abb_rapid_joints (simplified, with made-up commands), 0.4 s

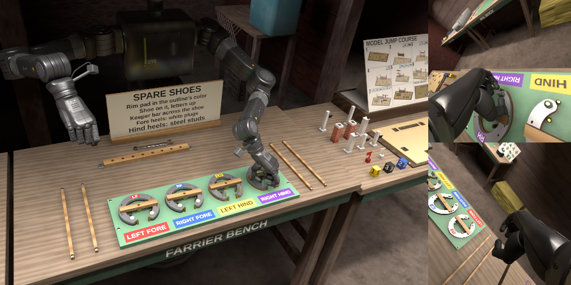R joints 90 66 -72 92 87 -71 6, 524 -357 301, 0 1 -100, 94 35 0, 10, tips 17 29 106, 17 65 108, 7 43 74, -10 40 66, -22 39 59. L joints 64 26 -76 71 30 -81 88, 608 216 40, 0 0 -100, -76 -65 0, 10, tips 18 -29 107, 18 -65 108, 6 -43 73, -10 -41 62, -22 -40 57. Torso joints 380. Base. Camera 1396 -404 920, -72 37 -59, 40 91 7
T_ROB_R: MoveAbsJ [89.7,66.0,-72.1,91.8,87.1,-70.6,5.8], v10, fine, tool0;
T_ROB_R: g_MoveTo 9.7;
T_ROB_R: Set_thumb [17.3,29.4,105.9];
T_ROB_R: Set_index [17.4,64.9,107.9];
T_ROB_R: Set_middle [6.5,43.2,74.1];
T_ROB_R: Set_ring [-9.8,40.5,65.9];
T_ROB_R: Set_little [-21.6,39.5,59.4];
T_ROB_L: MoveAbsJ [64.3,26.5,-76.1,71.0,30.4,-81.2,88.2], v10, fine, tool0;
T_ROB_L: g_MoveTo 10.2;
T_ROB_L: Set_thumb [17.5,-28.9,106.5];
T_ROB_L: Set_index [17.7,-65.0,108.0];
T_ROB_L: Set_middle [5.9,-43.3,72.6];
T_ROB_L: Set_ring [-9.7,-41.3,62.5];
T_ROB_L: Set_little [-21.5,-39.7,57.4];
Set_torso [379.8];
Set_base [0.0,0.0,0.0];

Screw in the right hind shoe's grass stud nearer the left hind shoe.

T_ROB_R: Set_thumb [17.3,29.5,106.1];
T_ROB_R: Set_index [17.3,64.8,108.0];
T_ROB_R: Set_middle [6.5,43.3,74.3];
T_ROB_R: Set_ring [-9.8,40.5,65.7];
T_ROB_R: Set_little [-21.5,39.5,59.5];
T_ROB_L: MoveAbsJ [67.1,27.9,-74.0,75.0,32.3,-86.1,86.5], v150, fine, tool0;
T_ROB_L: g_MoveTo 10.6;
T_ROB_L: Set_thumb [17.4,-28.8,106.6];
T_ROB_L: Set_index [18.2,-65.0,107.9];
T_ROB_L: Set_middle [6.3,-43.4,74.0];
T_ROB_L: Set_ring [-9.7,-41.4,64.2];
T_ROB_L: Set_little [-21.3,-39.5,58.9];
